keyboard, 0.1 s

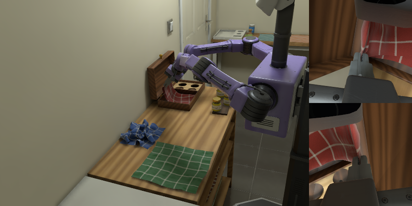R 66 702 1740, -56 81 17, -75 -59 31, 3. L 25 703 1641, -46 80 38, 75 58 -31, 3. Base. Camera 1642, -3 45 89, 100 7 0

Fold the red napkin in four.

R> d2 r4 s1 x3 L> d2 r4 s1
